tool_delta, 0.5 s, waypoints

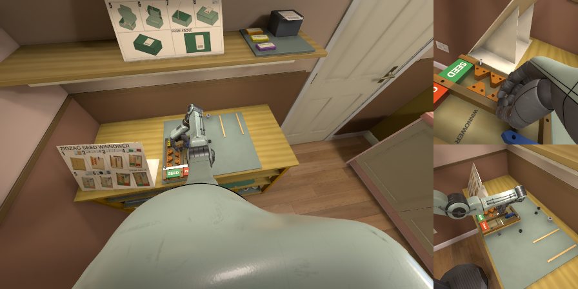R -229 792 494, 5 94 -33, -98 -1 -18, 13, tips 21 42 148, 33 74 150, 9 73 150, -13 51 67. Base. Head -20 57. Camera 876, 0 84 55, 100 0 0

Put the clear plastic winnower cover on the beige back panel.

R501486500501500500488t502524491i496481493m499484493r500499501 B500500500
